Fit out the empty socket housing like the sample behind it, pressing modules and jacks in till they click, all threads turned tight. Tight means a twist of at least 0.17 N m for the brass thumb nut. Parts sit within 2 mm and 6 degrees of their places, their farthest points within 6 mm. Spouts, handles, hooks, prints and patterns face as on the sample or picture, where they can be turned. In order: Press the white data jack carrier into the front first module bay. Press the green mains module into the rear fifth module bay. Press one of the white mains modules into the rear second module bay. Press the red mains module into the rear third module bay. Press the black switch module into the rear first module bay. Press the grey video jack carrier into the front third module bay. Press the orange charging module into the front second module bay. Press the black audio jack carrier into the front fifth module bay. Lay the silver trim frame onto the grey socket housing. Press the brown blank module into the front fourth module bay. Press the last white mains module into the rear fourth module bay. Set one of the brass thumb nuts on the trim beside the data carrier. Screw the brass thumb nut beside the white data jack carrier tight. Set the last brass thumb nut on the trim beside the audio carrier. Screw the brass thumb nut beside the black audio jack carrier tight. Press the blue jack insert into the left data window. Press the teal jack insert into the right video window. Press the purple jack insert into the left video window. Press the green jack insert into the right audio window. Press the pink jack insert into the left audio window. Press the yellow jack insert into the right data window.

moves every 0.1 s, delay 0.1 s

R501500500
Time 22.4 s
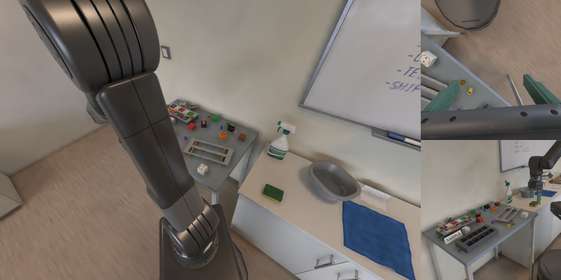C546 R428631361500600500403500476110e469514302 E486545

B503504503
B509514510
B518527519
B525538527
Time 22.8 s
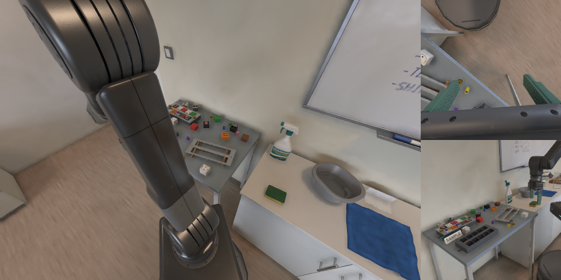C546 R428630361500600500403500476110e470514302 E486545

B528545532
R498500500 B529546533
B526542530
B521533524
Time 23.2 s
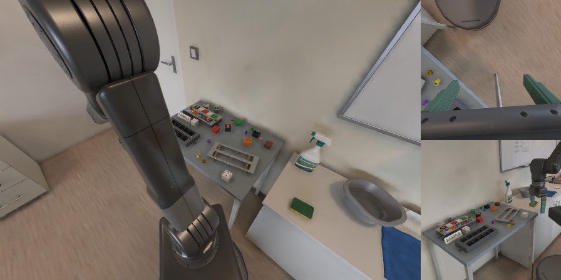C546 R429631361500600500403500476110e473514301 E486545

B514521515
B506508506
B506502501
B515503501
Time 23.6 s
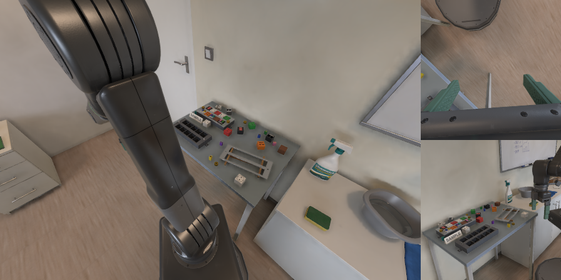C546 R429631361500600500403500476110e470514301 E487545

B528508503
B538512505
B547515506
B553517507
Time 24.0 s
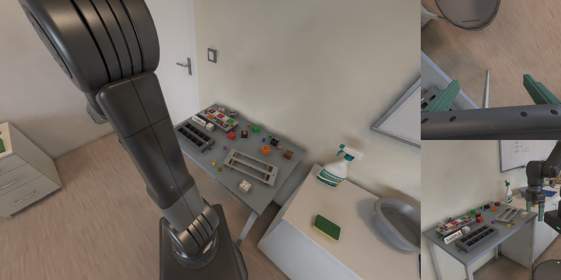C546 R428631361500600500403500476110e470514300 E486545

B558518507
B561519507
B563519508
B562519508
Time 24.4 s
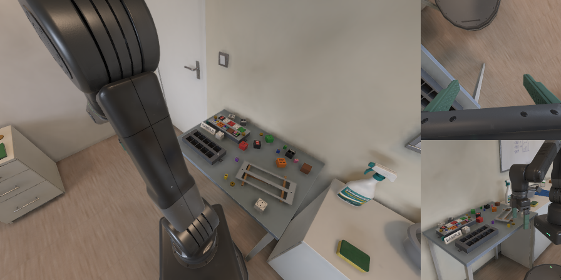C546 R428631361500600500403500476110e471514299 E486545

B560519507
B555517507
R501499499 B548515506
B540512505
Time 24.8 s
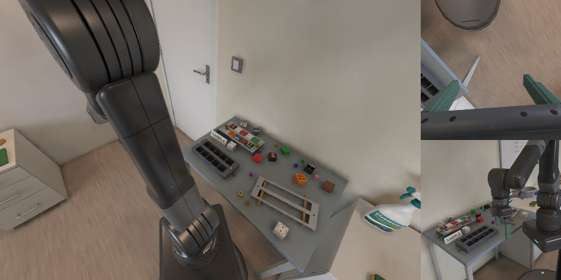C546 R429631361500600500403500476110e471514299 E486545

B531510504
B521506503
B510503501
hold
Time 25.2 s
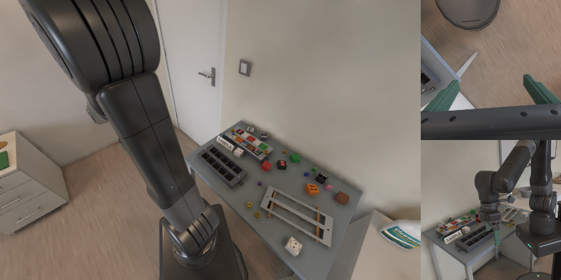C546 R429631361500600500403500476110e470514300 E486545

hold
hold
hold
hold
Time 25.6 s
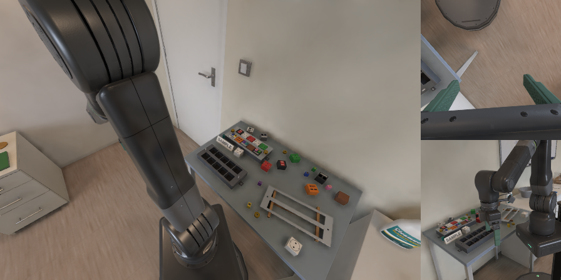C546 R428631361500600500403500476110e469514302 E486545

hold
hold
E488502
E461506
E430512
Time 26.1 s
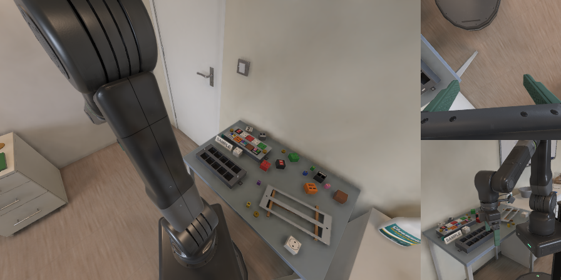C546 R425631359500600500403500474110e467514301 E485545

E406516
E402516
E419513
hold
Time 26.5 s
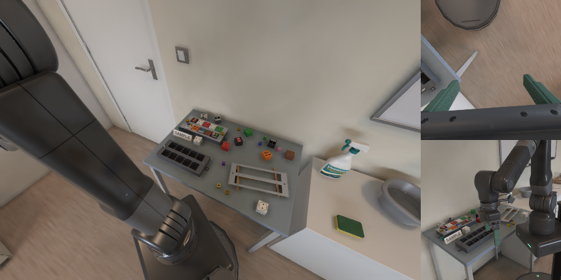C549 R383629323500600500420500440110e444513284 E464549

hold
hold
hold
hold
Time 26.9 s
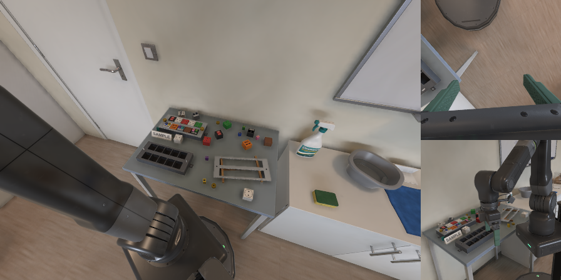C550 R373629309500600500427500431110e437512277 E457550

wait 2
R503500505500501500500
R507500511500502500500
R512501521500504500500
R516502530500505500500
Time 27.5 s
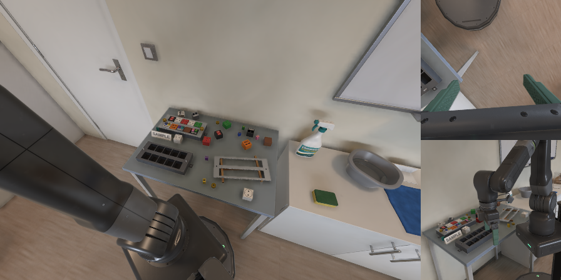C550 R374629311500600500426500432110e438512278 E457550

R520504539500505500500
R523506543500505500460
R525509545500506500460
R525512545501506500460
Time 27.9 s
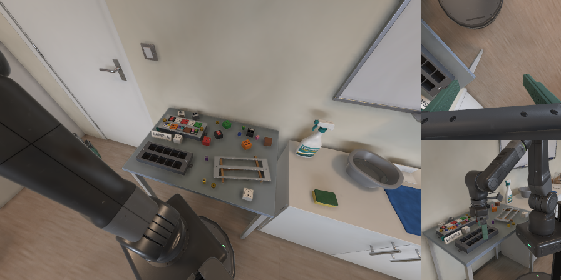C550 R383631329500600499421499439110e437513285 E457550

R524514546501505500500
R524514545501505500460
R524515545501505500475
R524515545501505499500
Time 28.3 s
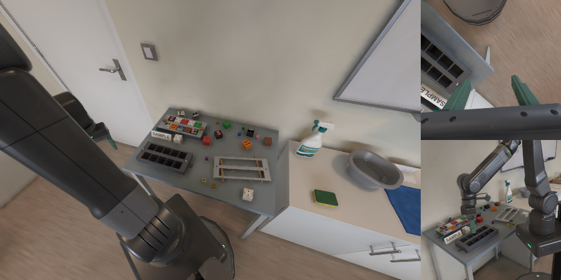C551 R392637346499600499417499445061e434515293 E457550

R524515546500505499500
R524515545500505500500
R524515545501505500500
R524515544501506500500
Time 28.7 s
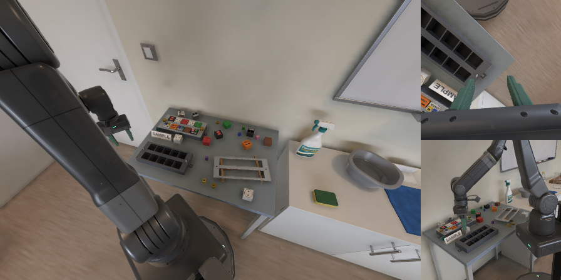C551 R402643366499600499413499451055e431520307 E457550

R524515544501506500500
R524515544501505499500
R524514544501505499500
R524514544501505500500
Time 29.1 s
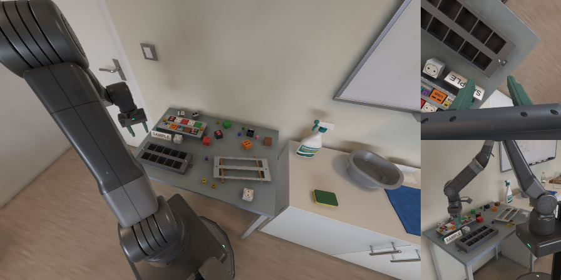C551 R413650386500600500409500459055e431527322 E457550

R524514544500505500500
R524515544500505500500
R523515544501506500500
R523514543501506500500
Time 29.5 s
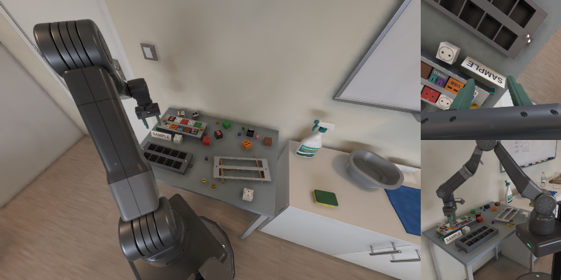C551 R423657405500600499406499466055e434536337 E457550

R523514544501505500500
R524514544501505500500
R524514544501505500500
R523514543501505500500
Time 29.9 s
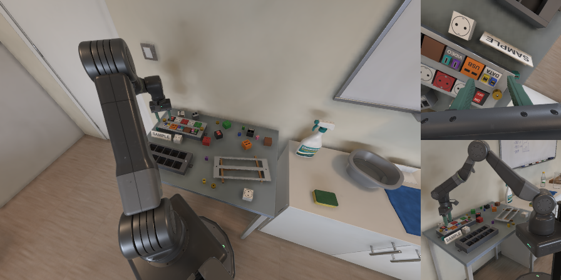C551 R433664425499600500403499474055e438549351 E457550

R523513543500505499500
R523512543500505499500
R521510539501506500500
R518507533501506500500
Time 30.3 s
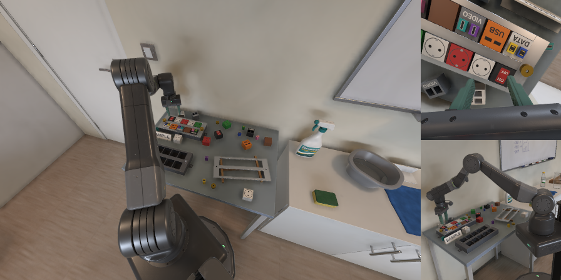C551 R443670444500600499402500481055e442565364 E457550

R512504523501504500500
R507502513501503500500
R503500505
hold
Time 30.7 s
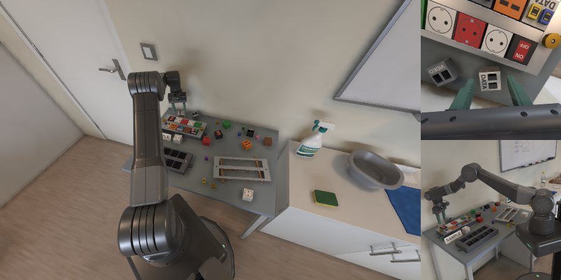C551 R449672455500600500401500488055e446577370 E457550

hold
hold
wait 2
R500498498
hold
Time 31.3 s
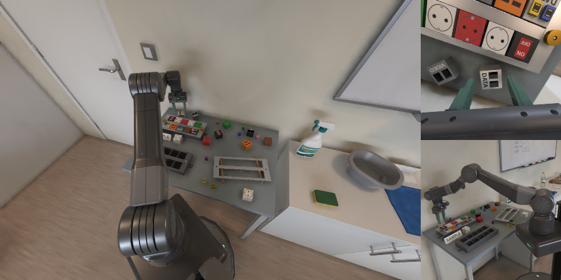C551 R449672456500600500401500489055e446577370 E457550

R500498498
hold
hold
R499500501
R499502503
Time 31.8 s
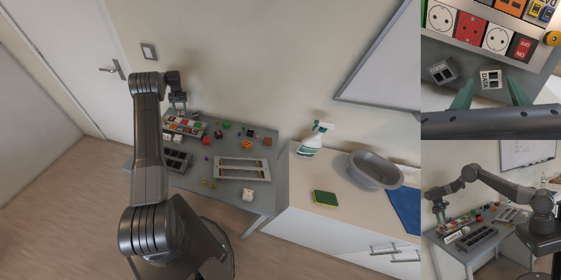C551 R449672456500600500401500489055e446577370 E457550

R499506503
R500509503
R500511501
R500511500
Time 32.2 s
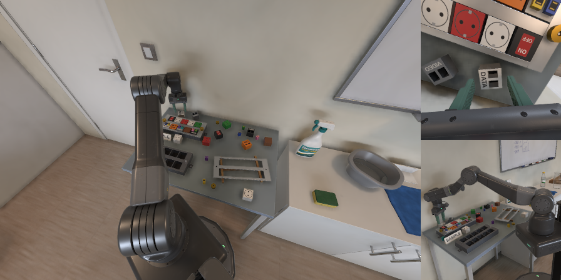C551 R449676458500600500401500489055e445580371 E457550

R500508499
R500506499
hold
hold
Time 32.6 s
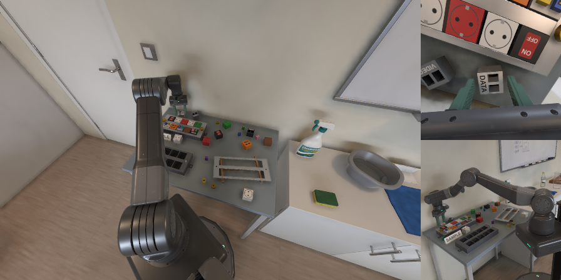C551 R449680458500600500401500489055e445583372 E457550

hold
R500499499500500500474
R500500499
hold
hold
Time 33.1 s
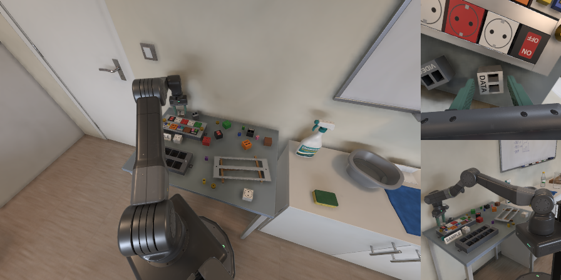C551 R449680458500600500401500489055e445584373 E457550

hold
hold
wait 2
R500493498
R500485498
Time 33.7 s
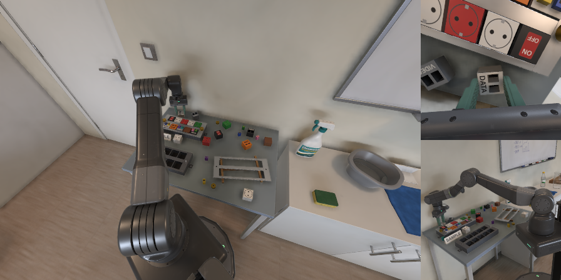C551 R449680458500600500401500489041e445584373 E457550

R499474498500501500500
R499466497500503500500
R497467491500509500500
R494474485500514500500
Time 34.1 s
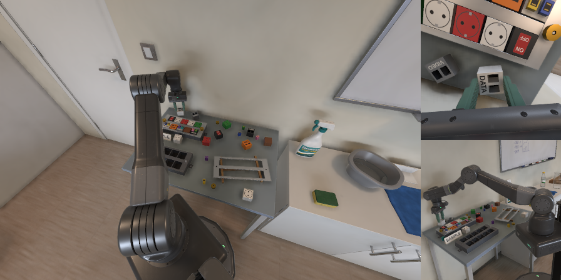C551 R449668457500600500400500492041e445575369 E457550

R491485477500517500500
R489493472500518500500
R488498469500518500500
R488499468500519500500
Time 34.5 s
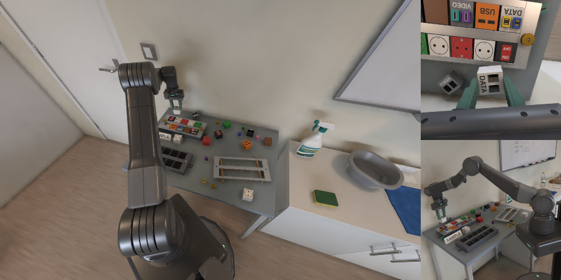C551 R445663449500600500401500515041e444565364 E457550

R487499467500519500500
R487498467500518500500
R487498468500518500500
R487499468499519500500
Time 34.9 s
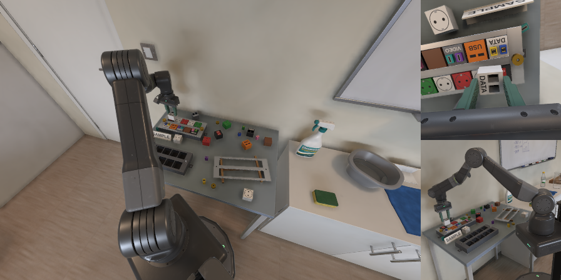C551 R440663435500600501409500542041e441554357 E457550

R488499468499519500500
R488499468500518500500
R487498468500518500500
R487499467500519500500
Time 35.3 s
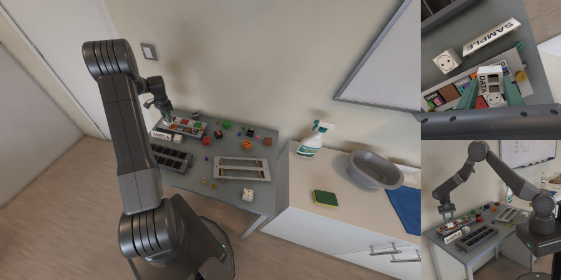C551 R434663422500600500424500566041e438546349 E457550

R487499467500519500500
R487499468500518500500
R488498468500518500500
R488499468500519500500
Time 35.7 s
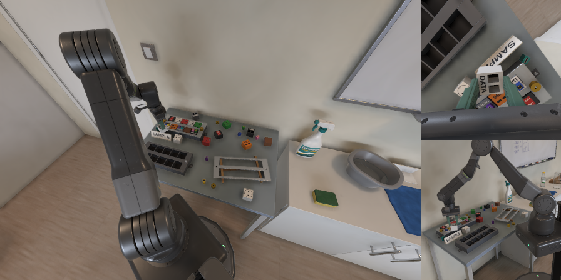C551 R429663408500600500446500584041e435540342 E457550

R488499468500519500500
R487499467500519500500
R487499467500519500500
R487499468500518501500
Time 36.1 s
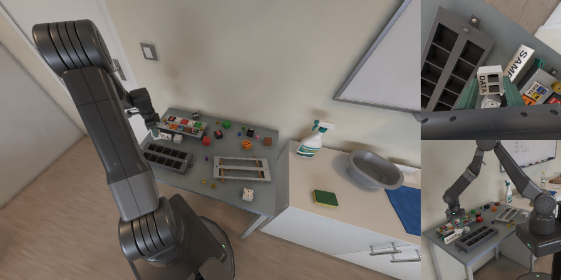C551 R423663393501600500476500597041e432533332 E457550

R488499468500518501500
R488499468500519500500
R488500469500519500500
R488502471499518500500
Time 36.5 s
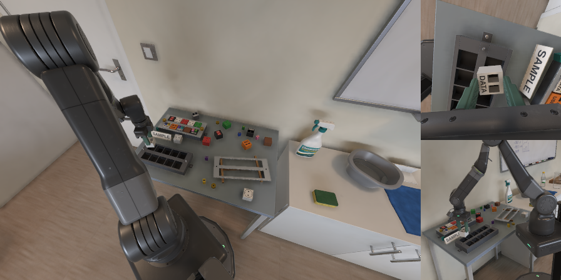C551 R418663381500600500500500600041e430530327 E457550

R491507476499517500500
R493512482500516500500
R496512489500511500500
R499509494500505500500
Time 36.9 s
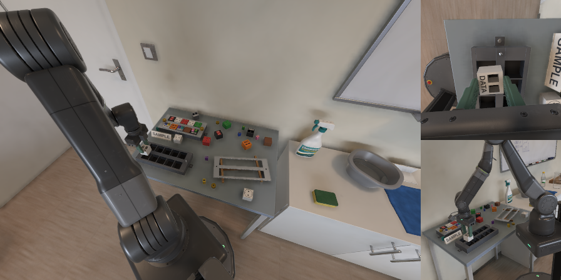C551 R414666371500600500526500597041e426529323 E457550

R500505498
hold
hold
hold
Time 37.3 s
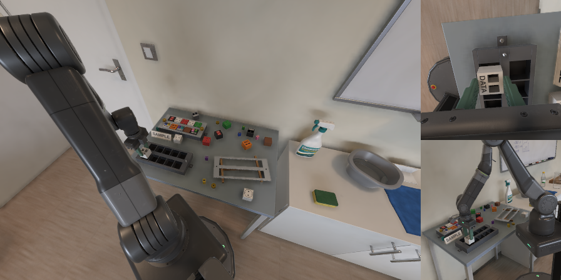C551 R413669369500600500530500595041e424531324 E457550

hold
hold
R501499499
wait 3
R499500499
R498500499
R499503499
R500506499
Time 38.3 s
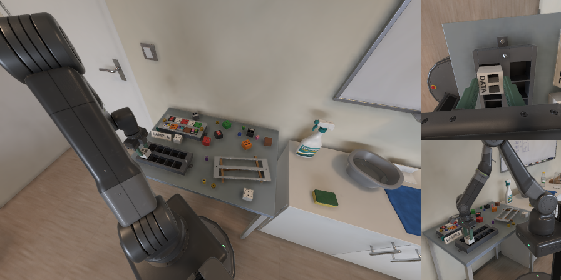C551 R413670369500600500530500595041e424531324 E457550

R500507499
R501507499
R501504499
hold
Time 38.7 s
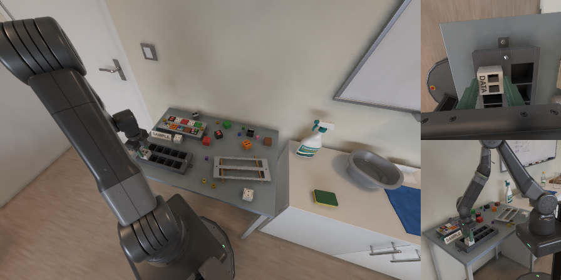C551 R413673369500600500530500595041e423532326 E457550

hold
R500504499
R500508499
R501510499
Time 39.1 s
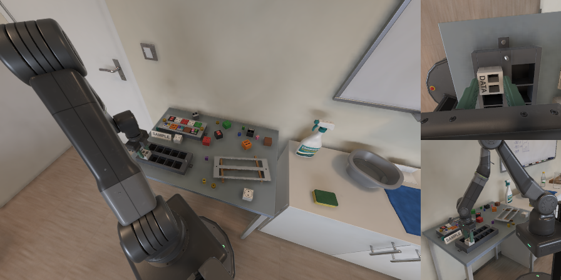C551 R412674369500600500530500595041e422533327 E457550

R501510499
R501509499
R500508499
R501509499
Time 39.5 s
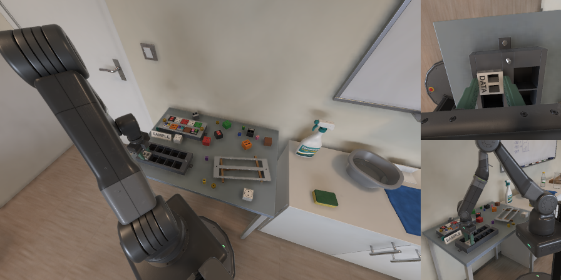C551 R413678369500600500530500595041e420536330 E457550

R501512500
hold
R501513500
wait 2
R501505500
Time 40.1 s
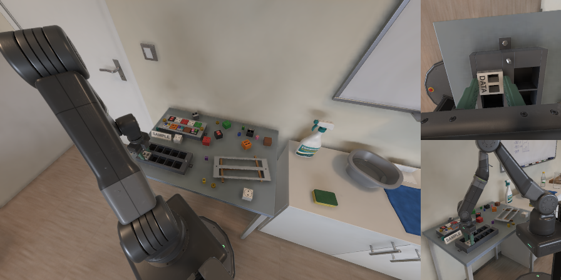C550 R412678370500600500530500595041e420536331 E457550

R501499500
R501497500
hold
hold
